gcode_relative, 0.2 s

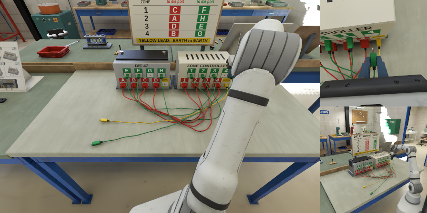R 536 -438 149, 32 -10 -94, -32 -95 -1, 15. Base. Camera 3 125 550, 70 -22 -68, -30 -95 0

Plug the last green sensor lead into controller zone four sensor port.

G91 G1 X12.8 Y-4.7 Z-14.5 A0.0 B0.0 C1.1 S0.0
